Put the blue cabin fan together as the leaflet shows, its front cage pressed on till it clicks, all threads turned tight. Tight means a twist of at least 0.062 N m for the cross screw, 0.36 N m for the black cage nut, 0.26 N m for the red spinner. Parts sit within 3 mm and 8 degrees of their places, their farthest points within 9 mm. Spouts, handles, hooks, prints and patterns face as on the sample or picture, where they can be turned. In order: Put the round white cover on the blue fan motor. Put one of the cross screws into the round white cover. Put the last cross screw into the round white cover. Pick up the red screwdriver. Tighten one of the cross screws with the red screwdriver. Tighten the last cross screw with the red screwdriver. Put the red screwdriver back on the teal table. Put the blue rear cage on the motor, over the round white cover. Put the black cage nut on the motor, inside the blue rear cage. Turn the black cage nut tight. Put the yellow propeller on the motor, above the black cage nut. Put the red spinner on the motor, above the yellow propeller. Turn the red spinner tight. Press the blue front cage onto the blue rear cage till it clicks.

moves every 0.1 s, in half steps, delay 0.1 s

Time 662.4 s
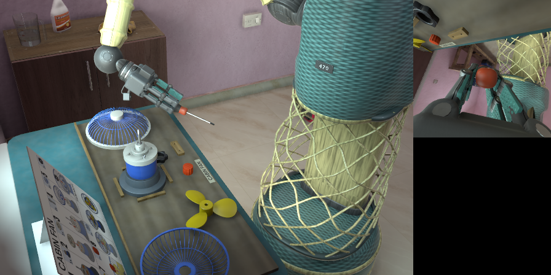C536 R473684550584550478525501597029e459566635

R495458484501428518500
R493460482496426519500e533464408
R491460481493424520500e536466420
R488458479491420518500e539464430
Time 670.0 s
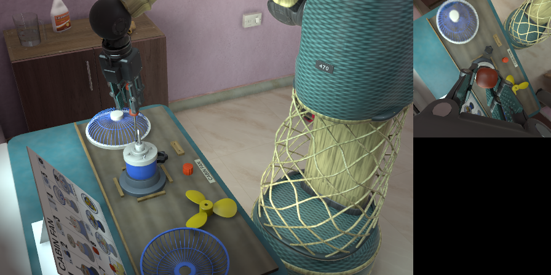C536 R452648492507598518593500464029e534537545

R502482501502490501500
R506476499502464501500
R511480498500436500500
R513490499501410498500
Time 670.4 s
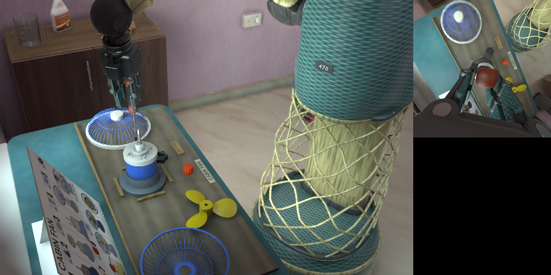C536 R453645492503598519598501481029e536534548

R514498501501396498500e489466552
R513500502498390499500
R512498507498390499500
R513498509500390497500e465464581
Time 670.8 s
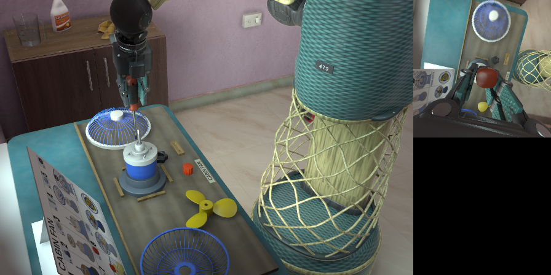C536 R455644492490598517589501546029e534528557

R512500511500390497500e449470589
R507500515500390497500e438476598
R504500515498390499500e424486603
R502500514500390500500e411498608
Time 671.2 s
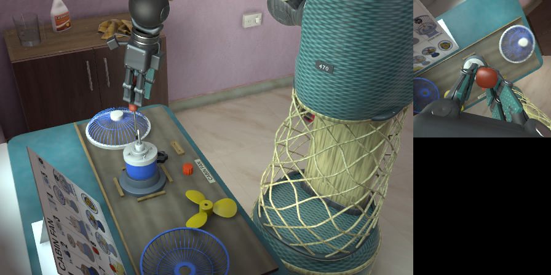C536 R457644495481598503517500599029e520521581

R499500512501388498500
R496500512500390497500
R492502511500390497500
R490500510498390499500e379568607
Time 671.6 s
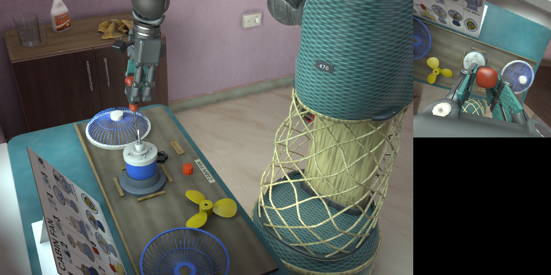C536 R457644497484598490447500585029e504524598

R487500508500390500500e380582596
R486500505500394500500e394586576
R489500502501398498500e408586554
R491500498501400498500e421586536
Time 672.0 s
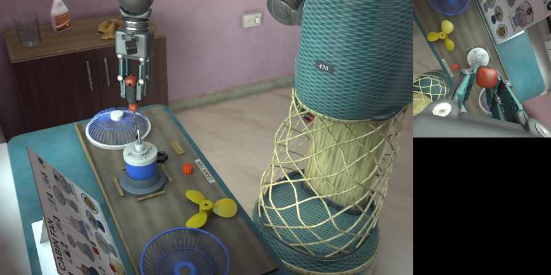C536 R454644500498598481401500511029e475545621

R488500496498400499500
R488502493498398499500
R489500492500398500500
R493500490500398500500e461558476
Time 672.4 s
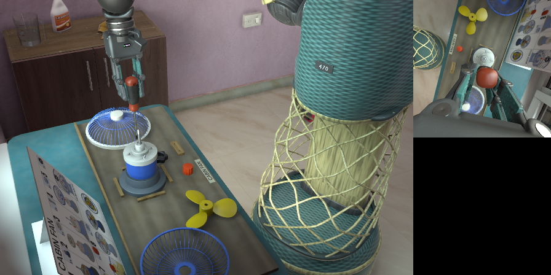C536 R451644499512598485420500440029e463560622

R497500488500396500500e466554468
R497500488501394498500e476546458
R498500486501390498500e484538451
R502500484500388500500e488530449
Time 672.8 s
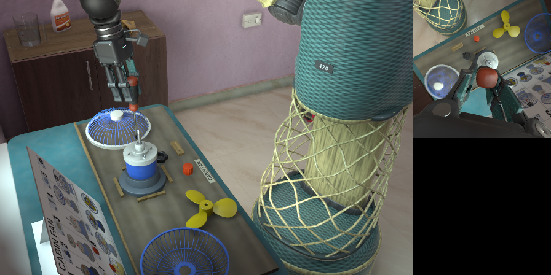C536 R449644497520598498485501401029e457570614

R505498484500388500500e492524450
R508498486500390500500e497520453
R509500487500390500500e500516460
R510500490500400500500e500512470
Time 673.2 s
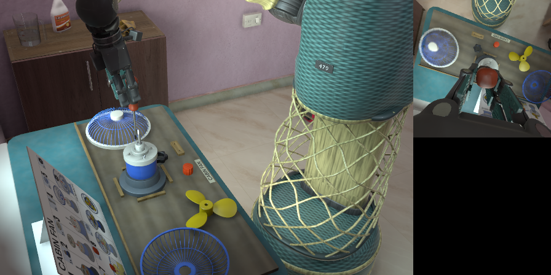C536 R450644494515598513563501422029e456575604

R510498493501418498500e500508480
R508500496501448498500
R504500498500476500500
hold
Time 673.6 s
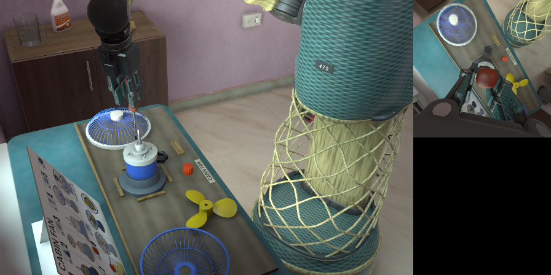C536 R452644492507598519592500461029e456576601

hold
hold
R503506500
R504512501
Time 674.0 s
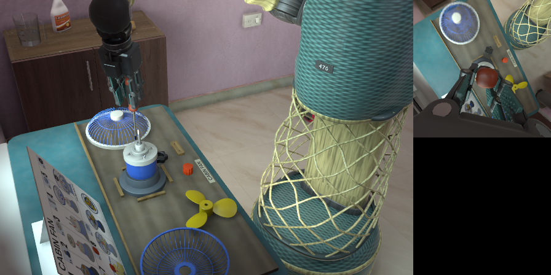C536 R452644492506598519593501464029e456576601

R504514501
R500512500
R500510500
R500510500500504500500
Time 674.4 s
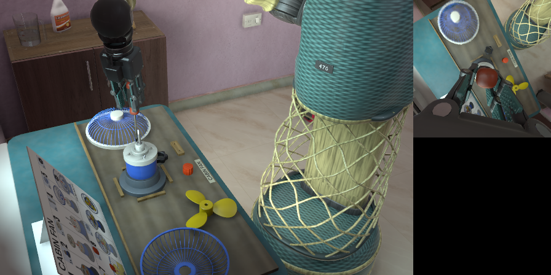C536 R452647492506598519593501464029e456577601

R499508502500528500500
R495508504500556500500
R492508507500584500500e495500524
R492508511500602500500e495498534
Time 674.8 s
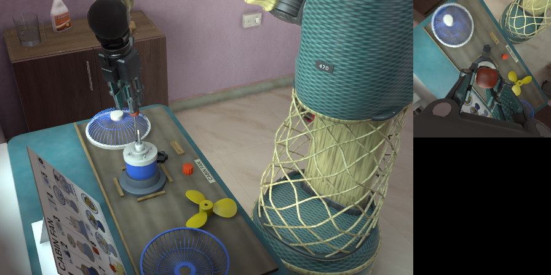C536 R452648493510598517584501446029e456576602

R493508512500610500500e499488542
R497508515502612501500e504480545
R499510514502610501500e507476545
R502510514502608501500e511472545
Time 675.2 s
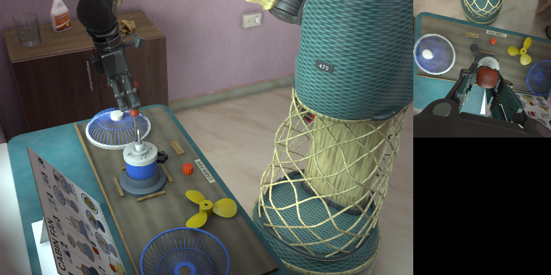C536 R450648495519598503521499402029e455574611

R504510515503608500500e515466543
R505510514503606500500e521458535
R509510512504604498500e528450526
R510508510506604499500e537444514
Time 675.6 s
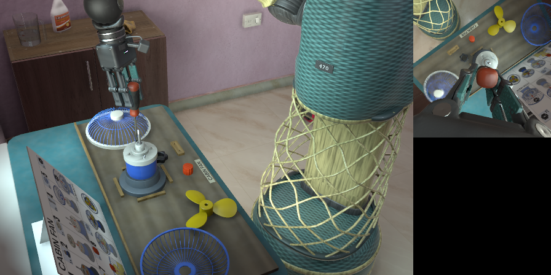C536 R450648498516598488446498416029e458566621

R513508509506602499500
R514508508505602496500
R514508505505602496500
R516508502505602496500e572418453
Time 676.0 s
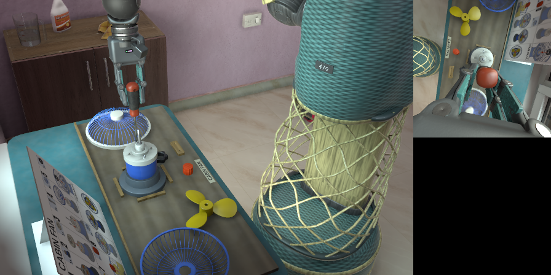C536 R453648499503598479403498476029e468552623

R516508499505602496500e581420438
R515510496502604497500e592422421
R515510493502608497500e603428407
R514510491502610497500e609438392
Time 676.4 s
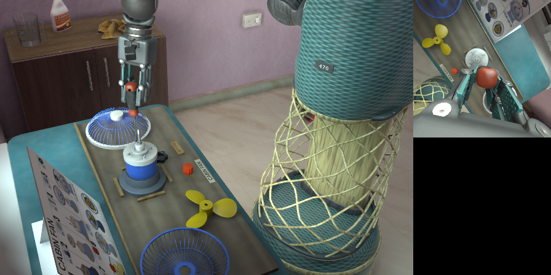C536 R455648499489598481413500549029e486534612

R511510488502612497500e610452384
R507510488502612497500e604472382
R502510487501614498500e595488384
R499510487501614498500e584502386
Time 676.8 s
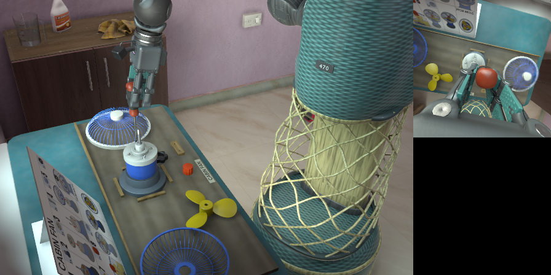C536 R457648497481598494476501597029e510523589

R497510488502612501500e575512391
R494510488503612502500e564524396
R492510491503614502500
R489510495502614501500
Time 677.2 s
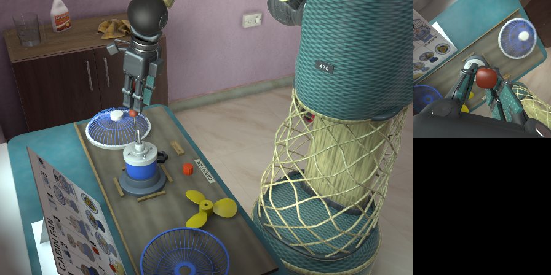C536 R457648493484598510555501583029e525525568

R488510496502612501500e530538422
R488510499503612502500e517538433
R487510501503608502500
R490510503503592502500
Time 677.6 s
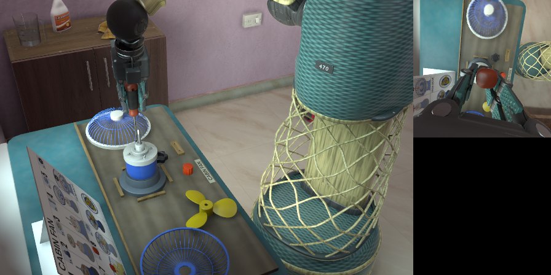C536 R454648492497598518599500515029e531532553

R492508504503570502500
R498508503502538504500
R500508503502514501500
hold
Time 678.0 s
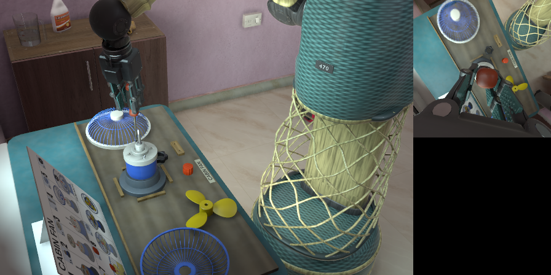C536 R452648492507598518593500464029e533536546

hold
R499496502
R500484503502496501500
R504476501502472501500
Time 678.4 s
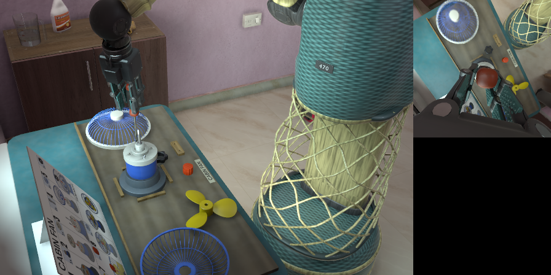C536 R452648492507598518593500464029e533536546

R508476499500444500500e500478527
R511486498500418500500e493472540
R512498501501400498500
R515500503501390498500
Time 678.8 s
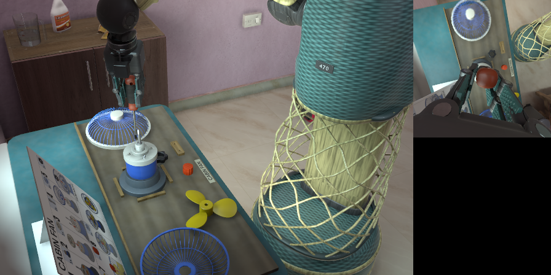C536 R453644492499598519600501501029e533532552

R516498505498390499500e479464569
R514498508498390499500e465464581
R509500512500390497500e453470587
R506500512500390497500e441478593
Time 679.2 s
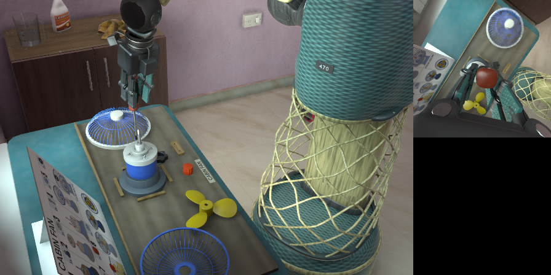C536 R456644493485598513568501574029e529525565

R505500514501390498500e430486602
R504500515501388498500
R499500514500388497500
R495500514500390497500e393528615
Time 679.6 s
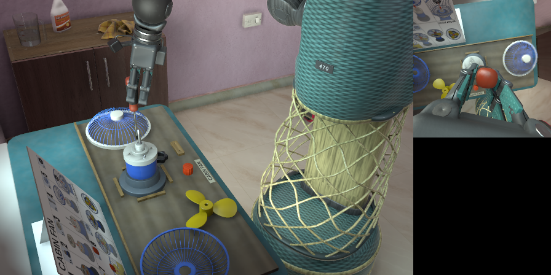C536 R457644496480598498491500600029e515522586

R493500512498390499500e384546614
R492500511498392499500e383562605
R490500507500394500500e388574592
R489500505501396498500
